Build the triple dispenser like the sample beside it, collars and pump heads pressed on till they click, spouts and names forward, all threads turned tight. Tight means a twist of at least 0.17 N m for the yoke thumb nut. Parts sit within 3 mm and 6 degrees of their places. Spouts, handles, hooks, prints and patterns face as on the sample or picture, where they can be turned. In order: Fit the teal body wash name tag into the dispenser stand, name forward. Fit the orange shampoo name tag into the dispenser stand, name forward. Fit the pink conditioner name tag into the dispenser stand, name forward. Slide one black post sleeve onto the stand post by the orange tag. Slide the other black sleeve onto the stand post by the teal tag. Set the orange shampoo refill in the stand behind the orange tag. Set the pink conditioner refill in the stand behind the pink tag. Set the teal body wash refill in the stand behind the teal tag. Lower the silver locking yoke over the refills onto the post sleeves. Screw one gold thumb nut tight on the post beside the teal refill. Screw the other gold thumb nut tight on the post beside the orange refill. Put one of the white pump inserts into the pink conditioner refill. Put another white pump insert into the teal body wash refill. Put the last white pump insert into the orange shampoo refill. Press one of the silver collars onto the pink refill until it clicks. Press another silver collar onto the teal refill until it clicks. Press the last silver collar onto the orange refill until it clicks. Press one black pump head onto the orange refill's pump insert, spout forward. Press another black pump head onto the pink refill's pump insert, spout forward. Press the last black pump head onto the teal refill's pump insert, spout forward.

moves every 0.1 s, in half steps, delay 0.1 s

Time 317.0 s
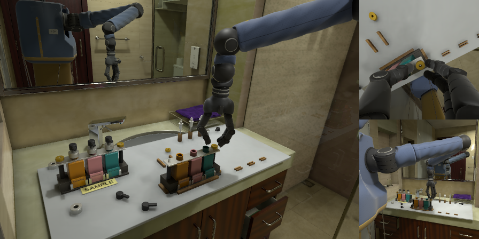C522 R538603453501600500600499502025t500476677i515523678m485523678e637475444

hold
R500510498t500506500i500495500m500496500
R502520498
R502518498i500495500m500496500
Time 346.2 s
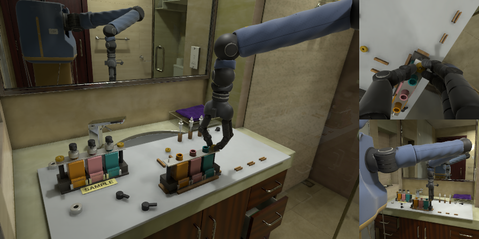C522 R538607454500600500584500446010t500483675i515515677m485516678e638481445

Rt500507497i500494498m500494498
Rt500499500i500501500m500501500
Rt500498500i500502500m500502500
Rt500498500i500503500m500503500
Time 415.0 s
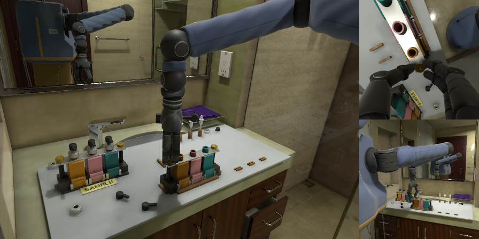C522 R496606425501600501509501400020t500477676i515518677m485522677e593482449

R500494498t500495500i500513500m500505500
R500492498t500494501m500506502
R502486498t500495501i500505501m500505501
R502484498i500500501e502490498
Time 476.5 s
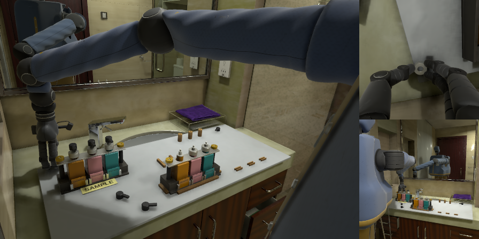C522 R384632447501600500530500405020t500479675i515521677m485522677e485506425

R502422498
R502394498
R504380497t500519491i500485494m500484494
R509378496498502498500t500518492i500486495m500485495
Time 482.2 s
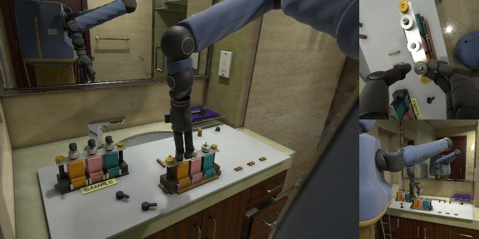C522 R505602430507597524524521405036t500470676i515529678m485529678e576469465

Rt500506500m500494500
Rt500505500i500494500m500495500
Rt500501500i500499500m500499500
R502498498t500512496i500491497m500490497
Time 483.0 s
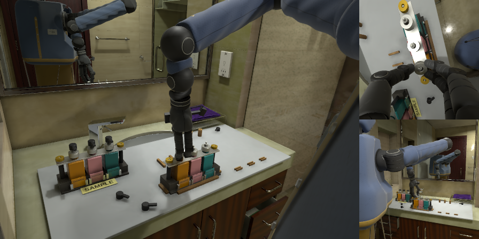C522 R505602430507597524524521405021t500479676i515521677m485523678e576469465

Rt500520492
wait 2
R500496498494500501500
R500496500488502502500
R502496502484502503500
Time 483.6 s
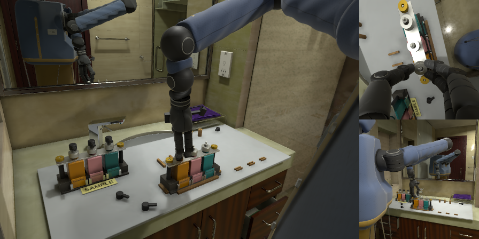C522 R505602430506598521524519405021t500479676i515521677m485523678e580470465

R502496502482500504500
R500494502480500504500
R500494502480502504500
R498494500484502503500
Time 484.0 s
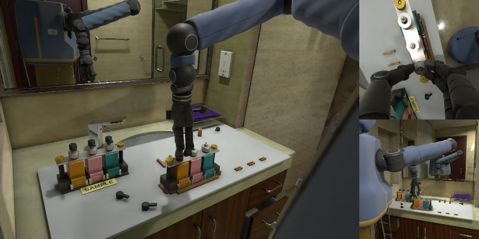C522 R505601431504600508523506403021t500479676i515521677m485523678e591474466

R498496500486500503500
R500496498
hold
hold
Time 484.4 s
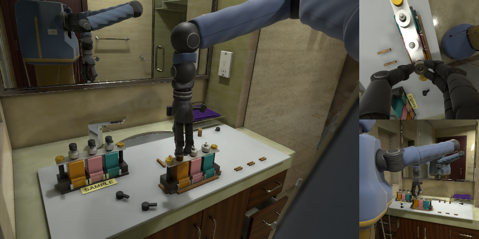C522 R505601431503600500522499403021t500479676i515521677m485523678e596475467

hold
R500500498499502504500
R502502498500504508500
R504504499
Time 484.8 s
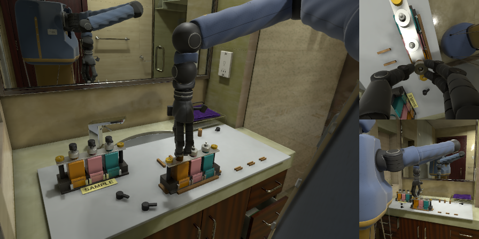C522 R505602431500600499521499402021t500479676i515521677m485523678e599477467

R502506498
R497508496e498500500
R497506496e498504500
Re506506501
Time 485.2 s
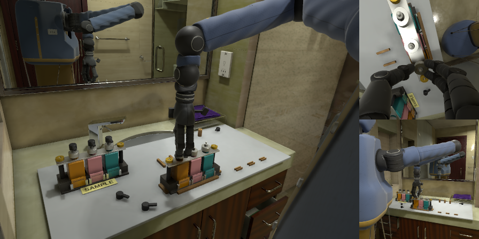C522 R505604431499600499521500402021t500479676i515521677m485523678e598477467

Ri500485495m500479492
Ri500486495m500480492
Rt500519493m500481493
R499498496i500487496
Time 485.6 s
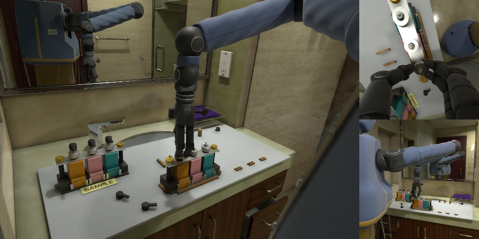C522 R505604431499600499521499402021t500479676i515521677m485523678e599477467

R499502496
R500508498
R500512498t500519492i500488496
R499512496t500520492i500487495
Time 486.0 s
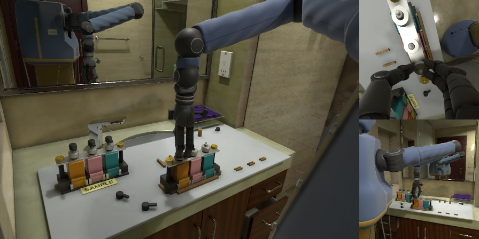C522 R505605431499600499521499402021t500478676i515521677m485522678e598478467

R499516496t500522491i500485495m500480493
R499520496500502500500t500525489i500483494m500478492
R499524496t500527487i500481493
R499526496i500480493m500477492
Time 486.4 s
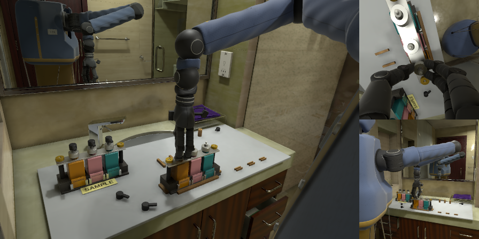C522 R505606431499600499520500402020t500479676i515520677m485522677e598479467

Rt500528487i500480493
Rt500529486i500479492m500476491
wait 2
R499514496
R499506496
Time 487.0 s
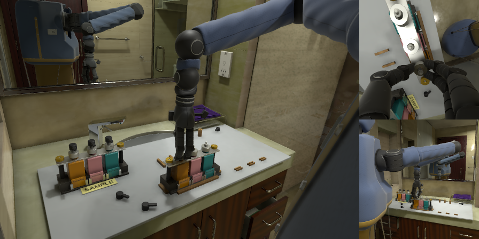C522 R505606431499600499520499402019t500479675i515520676m485522677e599479467

R499498496
R499492494e504494499
R499492494
hold
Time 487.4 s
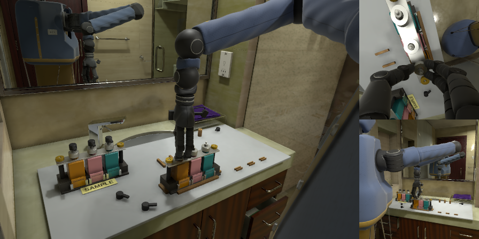C522 R505605431499600499520499402020t500479675i515520677m485522678e599478467

hold
R499496494t500515494i500489496m500487496
R499498494t500501500i500500501m500499500
Rt500499500i500502500m500501500
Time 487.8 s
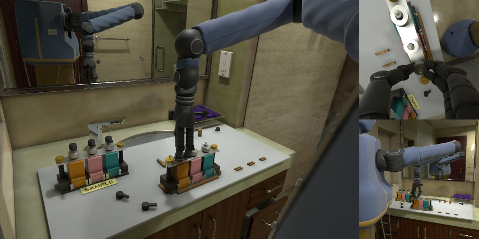C522 R505605431499600499520499402022t500477676i515520677m485523678e598478467

Rt500498500i500503500m500503500
Rt500498499i500503500m500503500
Rt500499499i500503500m500503500
R497496496t500498499i500505500m500504500
R495482495t500489500i500514500m500510500
R486462491500502500500t500489501i500512500
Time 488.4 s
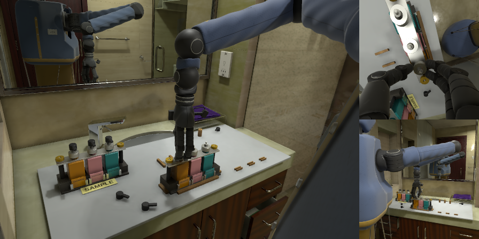C522 R505605431499600499520499402031t500473675i515526677m485527678e598478467

R459442480500508500500i500508500m500507500
R432432467500516500500t500496501i500503501e437458492
R412434457500522498500e410452490
R405436454500526498500e403456485
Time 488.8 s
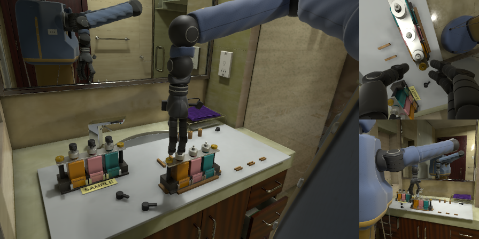C522 R495593426499600499512499401050t500463676i515536678m485536678e586469465

R405440454500528498500e405462483
R405440454500532500500e408466480
R403450452500532500500e403472477
R405468454500530500500e403484477
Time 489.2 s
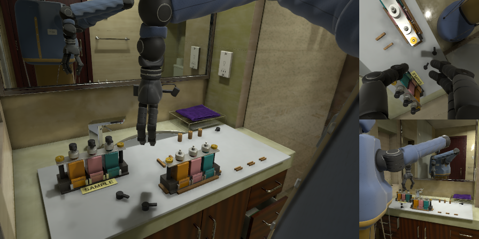C522 R474581417500600500490500401051t500463676i515537678m485536678e564460460

R416504460500528500500
R434542466500528500500
R463582479500528500500
R484608489502530502500e459572510
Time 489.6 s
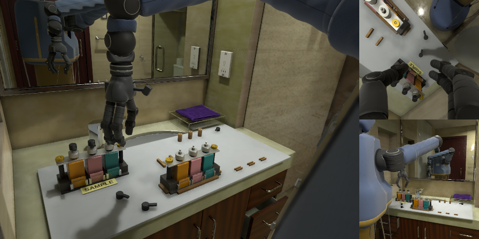C522 R458585409501600500469500405051t500463676i515537678m485536678e547466457

R497620496502530502500e470578512
R500618498500526502500e478580513
R504610497500522502500
R502596498500518502500
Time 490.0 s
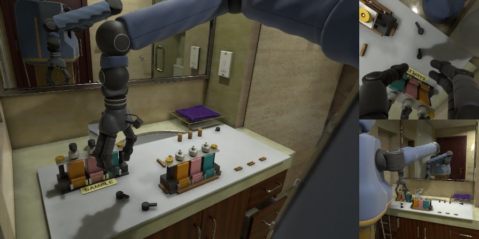C522 R457610409501600500451501413051t500463676i515537678m485536678e540481459

R504568497502512502500
R502542498502508502500
R502516498
R502504498
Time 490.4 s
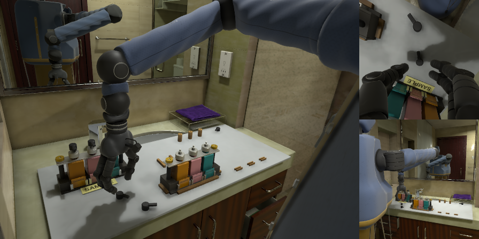C522 R457623409501600501444501417051t500463676i515537678m485536678e538489460

R502498498500500500500
hold
R500500498t500504500i500495500m500496500
R500510498t500512500i500488500m500488500
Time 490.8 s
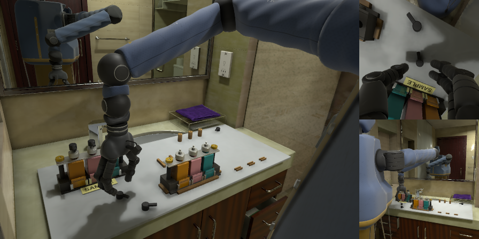C522 R457623409501600501444501417050t500463676i515536678m485535678e538489460

R502522498i500488500e496514501
R502532498t500512500i500488500m500488500e494522501
R500534498t500511500i500488500m500488500e494526501
R499530496t500504499i500497499m500497499e498524502
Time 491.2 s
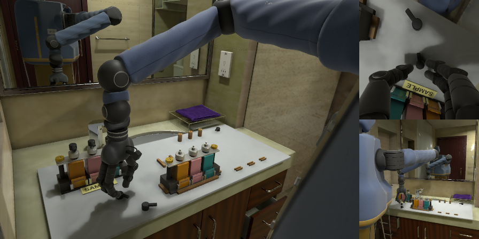C522 R457630409501600501444501417020t500478676i515521678m485521678e537493460

R499518496t500513495i500489496m500490496e498516500
R502506498t500502500i500498500m500499500
Rt500512496i500489497m500490497
Rt500522491i500481493m500482494
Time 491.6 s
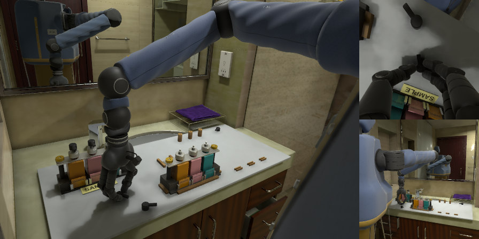C522 R457632409500600501444501417013t500482675i515518678m485518677e536494460

Rt500528485i500476489m500477490
R500498498t500527486
R500484498i500477490
R502466498500502500500
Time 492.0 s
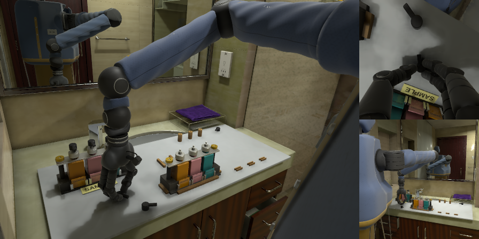C522 R457631409501600501444501417010t500484675i515517677m485516677e536494460

R506438499500508500500
R517418503500514500500e536452507
R542412514500520500500e564450516
R567418527498524500500e594456522
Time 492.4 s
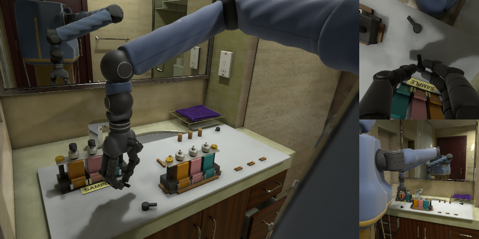C522 R461616411500600501436501423010t500484675i515517677m485516677e544485461

R583430536498528500500
R589440537500530500500
R591444537500530498500
R593444538500530498500e621482512
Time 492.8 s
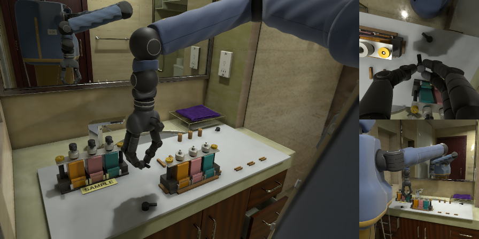C522 R479603419499600500422499438010t500484675i515517677m485516677e569479466

R593446538498528500500e630482506
R593446538498526500500e629488501
R587454536500522498500e614498497
R573466530500518498500e597502495
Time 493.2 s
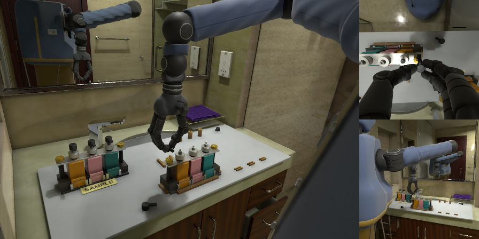C522 R499593427498600500411498454010t500484675i515517677m485516677e595476467

R549486519500512498500
R526500509500506498500
R509506502
R502502500
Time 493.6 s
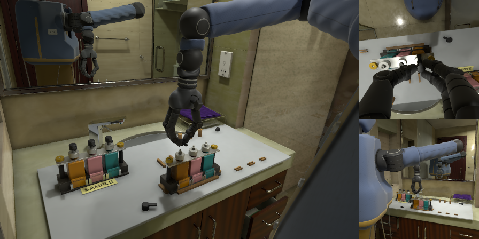C522 R506592431498600499409498459010t500484675i515517677m485516677e604477466

hold
hold
R502502498
R500510498502498500500
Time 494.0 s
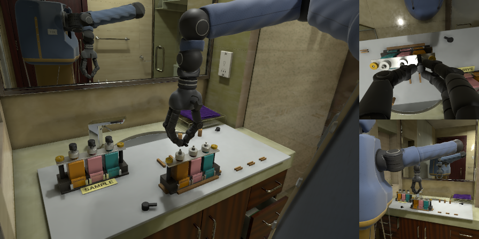C522 R506592431499600499409498459010t500484675i515517677m485516677e604477466

R500514498
R499514496500496500500
R499512496500498500500
R500512498
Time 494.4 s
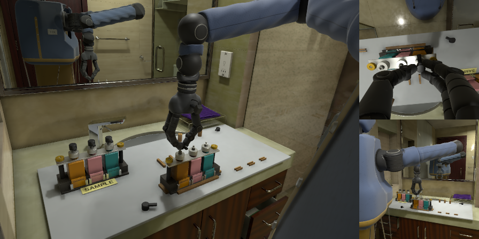C522 R506596431499600499410499457010t500484675i515517677m485516677e603479467

R500512498
R501512496
R501516496
R500514498
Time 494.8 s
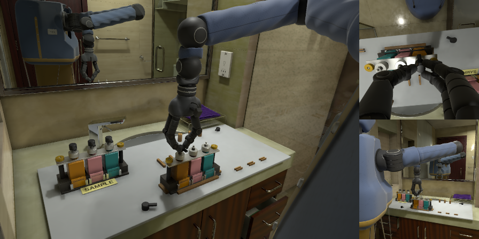C522 R506598431499600500410499457010t500484675i515517677m485516677e603480467

R500510498
hold
hold
R501500496
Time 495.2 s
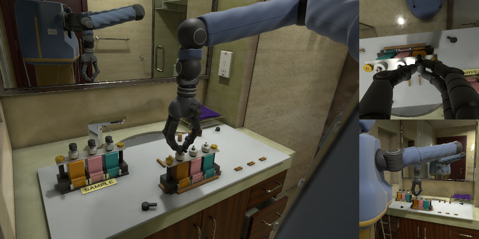C522 R506598431499600500410499457010t500484675i515517677m485516677e602481467

R501492496
hold
hold
hold
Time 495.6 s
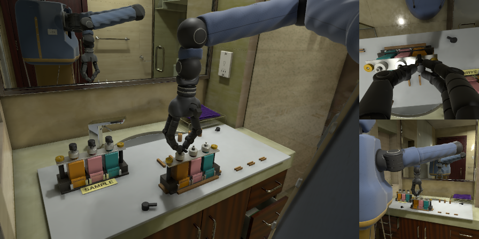C522 R506598431499600499410499457010t500484675i515517677m485516677e603480467

R499494496
Rt500520491i500483493m500484494
R500496498t500507497i500494498m500494498
R500498498t500499500i500501500m500501500e506498499
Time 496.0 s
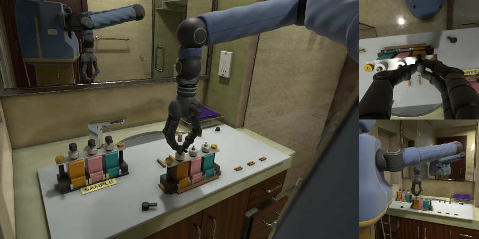C522 R506598431499600500410499457011t500484675i515517677m485516677e602480467

Rt500498500i500502500m500502500
Rt500497500i500503500m500503500
R501500496
hold
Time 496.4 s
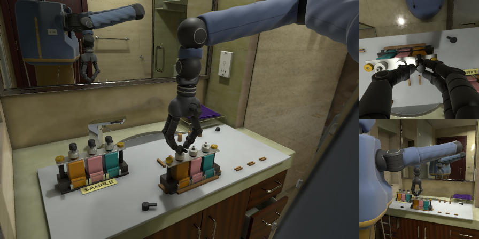C522 R506598431499600500410499457017t500480675i515520678m485519677e602480467

Rm500502500
Ri500501500
R500488498t500492500i500510500m500511500
R500472498t500484501i500520500m500520501
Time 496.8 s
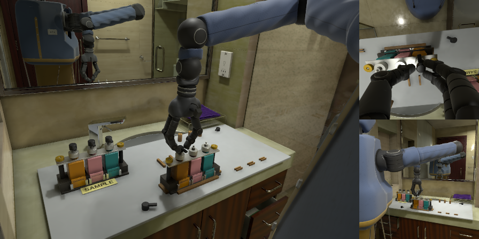C522 R506598431499600500410499457021t500478675i515522678m485522677e603479467

R496456493500496500500t500485501m500519501
R493450485500488500500t500490501i500509500m500509501e498466492
R477462468502476500500i500501500m500501500e467446490
R456488442502466500500e425452493
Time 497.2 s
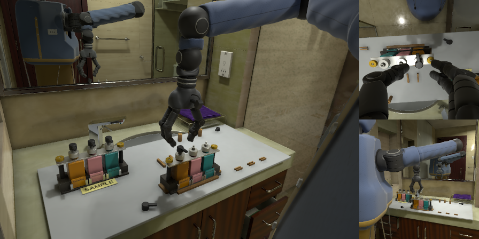C522 R504589428499600500414499450052t500463676i515538678m485538678e600472465

R437510421502456498500t500499500e396474499
R432522414500448498500e384498499
R434532415500442500500e388520500
R439546419500438502500
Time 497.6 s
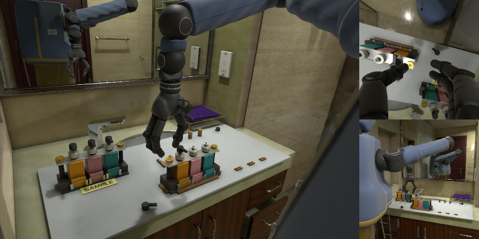C522 R490594412500600500437501422052t500462676i515537678m485537678e575469464

R444564424500436500500
R453580438500440500500
R469590455500446500500e424556495
R483592475500456502500e451558500
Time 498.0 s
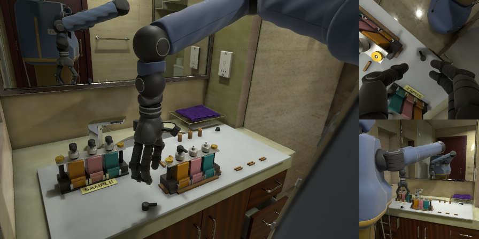C522 R480610399501600501476501403052t500462676i515537678m485537678e552478462

R494578489500468502500
R499552496500480502500
R504528497500490502500
R502510498
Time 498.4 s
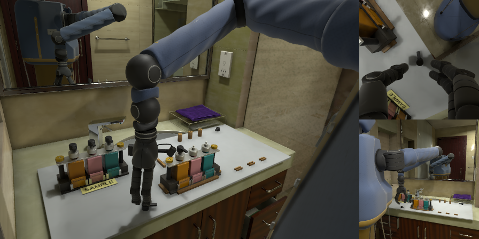C522 R480623398501600501494501400052t500462676i515537678m485537678e547486462

hold
hold
hold
R500510498t500507500i500493500m500493500
R500524498t500512500i500489500m500488500
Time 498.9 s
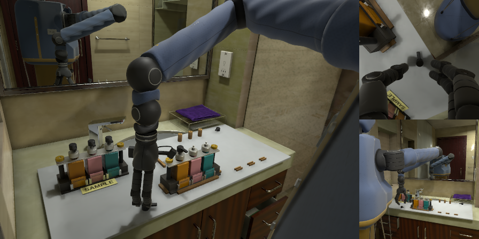C522 R479623398500600501494501400052t500463676i515537678m485537678e547487463

R502534498t500512500i500489500m500489500
R500534500t500512500i500489500m500488500e496522503
R500528498t500511500i500489500m500488500e496520501
R499518496t500505500i500490500
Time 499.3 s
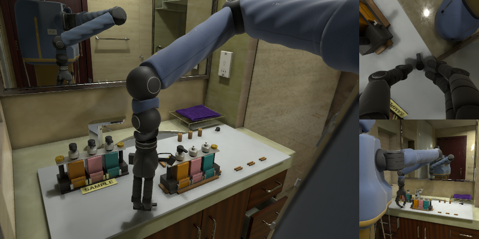C522 R479630398501600501493501400024t500477677i515524678m485523678e545492463

Rt500504500i500496500m500495500
R502500498t500501500i500501500m500500499
Rt500512495i500493497m500492497
Rt500522490i500484494m500484494
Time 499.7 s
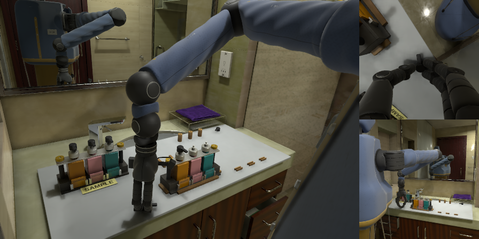C522 R480632398500600501493501400015t500481677i515519678m485518678e545493463

R500498498t500527486i500479491m500479491
R499482496i500479491m500479491
R499460496500504500500
R501426496500516500500t500524488e523454502
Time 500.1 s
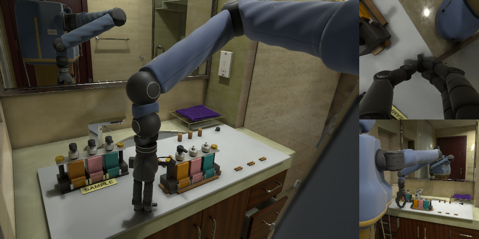C522 R479630398500600501493501400010t500485675i515518677m485517677e546491463

R502398498500528500500e533436500
R505384505500536500500e545430499
R513386512500542500500e557434501
R531394531500548498500e581440506
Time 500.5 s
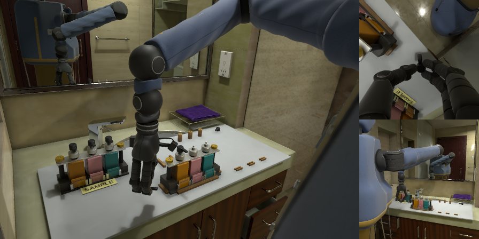C522 R480610399499600501472501404010t500485675i515518677m485517677e555476463

R549412549498550498500e608460511
R564434567498550500500e631480514
R575452579498552500500e639498511
R577466580500552498500e637508509
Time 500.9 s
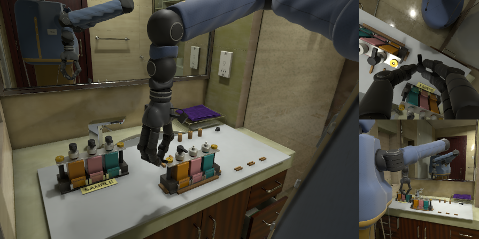C522 R491593410499600500440499420010t500485675i515518677m485517677e581470465

R578472582500550498500e633514502
R577478580500546498500e630518496
R577482580500542498500e627526493
R569496570500534500500e606528489
